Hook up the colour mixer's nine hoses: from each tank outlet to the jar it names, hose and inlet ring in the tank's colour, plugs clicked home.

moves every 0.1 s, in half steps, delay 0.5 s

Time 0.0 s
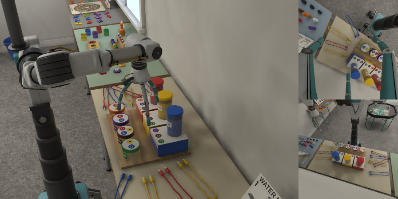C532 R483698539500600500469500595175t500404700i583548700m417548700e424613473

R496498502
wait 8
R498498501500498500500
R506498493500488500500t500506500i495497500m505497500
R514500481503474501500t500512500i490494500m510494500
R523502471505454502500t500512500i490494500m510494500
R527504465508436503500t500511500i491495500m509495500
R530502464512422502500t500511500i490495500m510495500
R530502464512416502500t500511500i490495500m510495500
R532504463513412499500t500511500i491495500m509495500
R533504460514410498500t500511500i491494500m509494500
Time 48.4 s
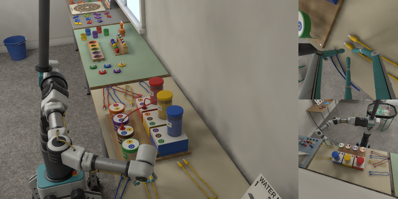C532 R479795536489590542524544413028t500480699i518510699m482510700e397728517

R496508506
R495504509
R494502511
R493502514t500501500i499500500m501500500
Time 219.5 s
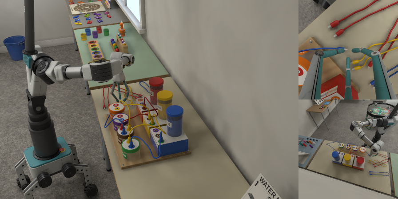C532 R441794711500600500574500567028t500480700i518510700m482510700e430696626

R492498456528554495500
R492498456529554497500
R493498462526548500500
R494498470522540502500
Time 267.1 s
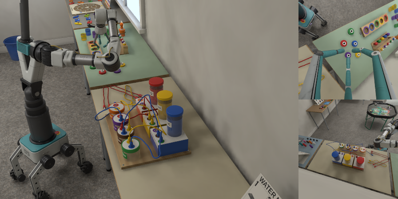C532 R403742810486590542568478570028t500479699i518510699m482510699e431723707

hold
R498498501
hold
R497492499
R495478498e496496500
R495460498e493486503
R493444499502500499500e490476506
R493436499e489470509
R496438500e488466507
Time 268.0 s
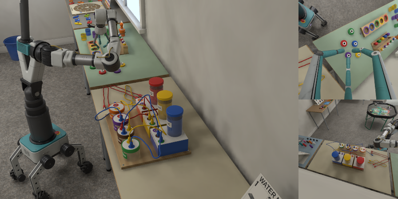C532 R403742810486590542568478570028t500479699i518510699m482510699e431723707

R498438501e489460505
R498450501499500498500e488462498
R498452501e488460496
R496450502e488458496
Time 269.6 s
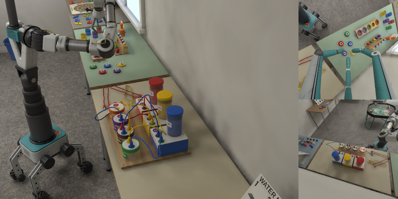C532 R403715810486590541568478570028t500479699i518510699m482510699e425703711

B488471468
B483458455
B479449445
B476443439
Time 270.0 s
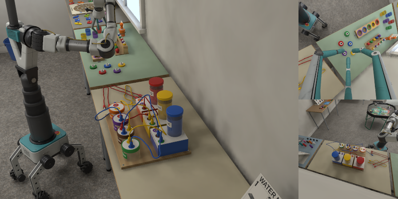C532 R403715810486590541568478570028t500479699i518510699m482510699e425703711

B475442436
B475445437
B477450442
B481458450
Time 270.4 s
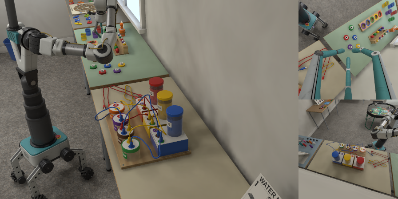C532 R414714786491590542575478563028t500479699i518510699m482510699e426703688

B486468462
B491480476
B496491490
hold
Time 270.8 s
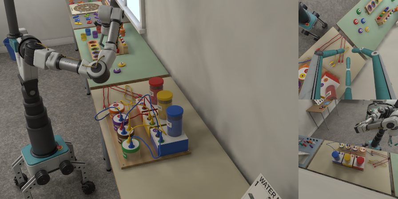C532 R431715734498590544585478547028t500479699i518510699m482510699e424703638

hold
hold
hold
hold
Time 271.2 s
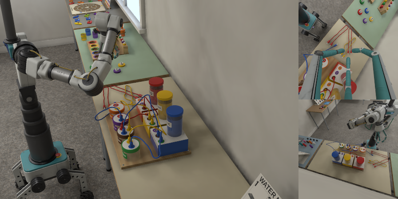C532 R434715708503590544589478539028t500479699i518510699m482510699e418703611

hold
hold
hold
hold
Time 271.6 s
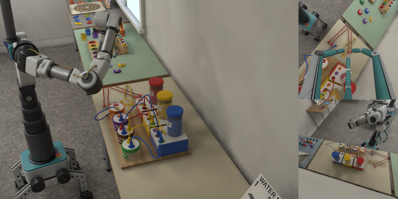C532 R433714711503590543589478539028t500479699i518510699m482510699e417702611

R496518502
R498542501
R497574499
R497594499
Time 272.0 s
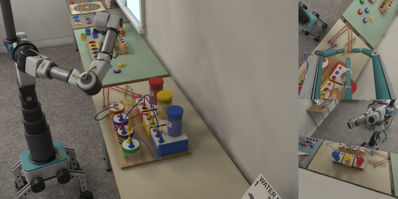C532 R434715709503590544589478539028t500479699i518510699m482510699e417703609

R497614497
R497626497
R497632497
R497632499
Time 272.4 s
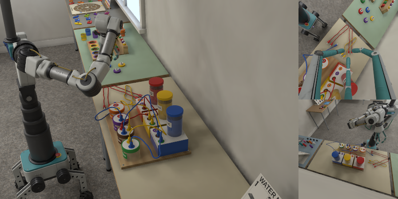C532 R434718709503590544589478539028t500479699i518510699m482510699e416704608

R497632499
R497634499500502500500
R497634499
R498632496
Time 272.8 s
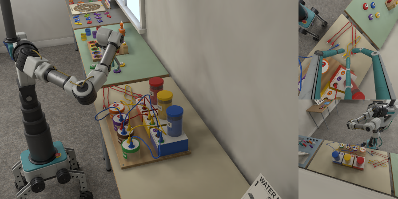C532 R434739709503590544589478539028t500479699i518510699m482510699e411711601

R498624496
R497614497
R497594499
R497576499
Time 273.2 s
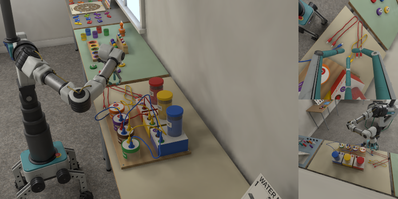C532 R434762708503590544590478539028t500479699i518510699m482510699e405718596

R498554501
R498538501
R496522502
hold
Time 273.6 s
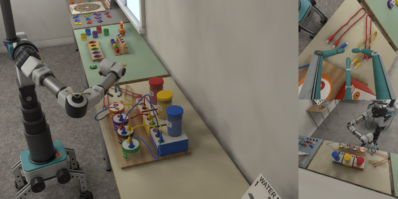C532 R434784708503590544590479538028t500479699i518510699m482510699e401725593

R498502501
R498498501
hold
hold
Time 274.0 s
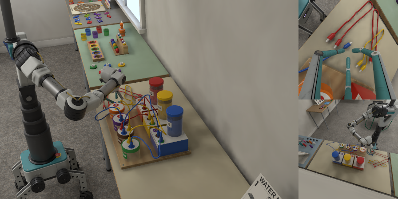C532 R434794707503590543590478538028t500479699i518510699m482510699e399728593

hold
hold
R500496500
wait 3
R482512514
R470528526500498500500
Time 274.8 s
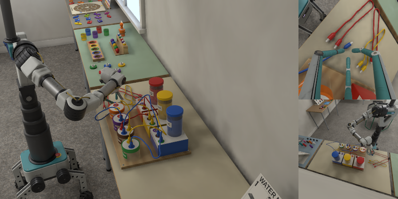C532 R434794707503590544590478538028t500479699i518510699m482510699e399729593

R470538528
R484534518
R494528507
R497520503
R497510503
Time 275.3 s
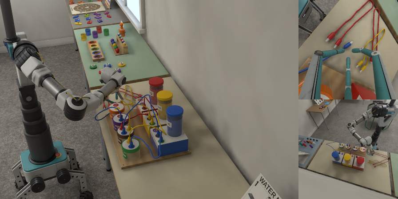C532 R434795708503590544590478538028t500479699i518510699m482510699e399729594

R498506505
R498504510
R498504512i500499500
R498504512504500498500t500504499i494496498m505497498
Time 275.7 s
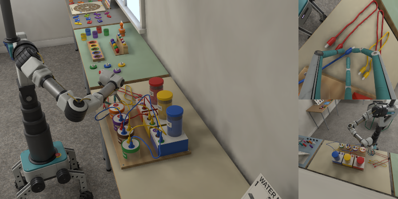C532 R430801711503590544589478539028t500479699i518510699m482510699e399732596

R498504512510500498500t500507498i491494497m509495497
R497504508516500498500
R498504505521500498500i494496499
R499502503521500498500t500503499i494497499m504498499
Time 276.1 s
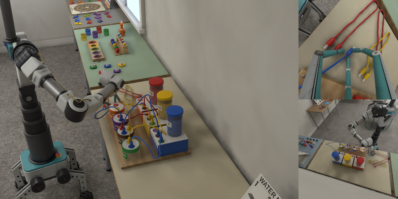C532 R430802712503590544589478539030t500479699i520512700m482510699e399733596

R499502503519500499500t500504499i494497499m505497499
R499500503513500499500t500505498i493496498m506496498
Rt500506498i492496498m508495497
Rt500507498i491495497m509495497
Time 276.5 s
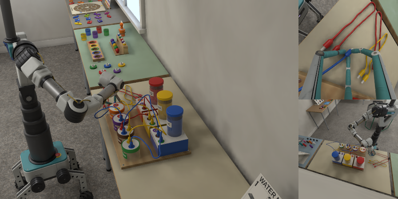C532 R430802714503587548589476538018t500485698i515508697m488507697e397734596

Rt500507498i489494497m511494496
Rt500508498i489493496
Rm511493496
hold
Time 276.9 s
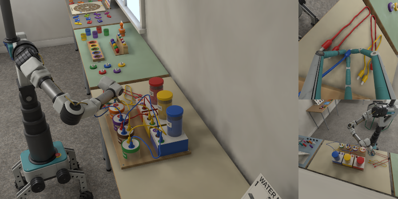C532 R431803715504582558589471535016t500485698i513508697m489506697e394734592

Rm510493496
Ri488494496
hold
hold
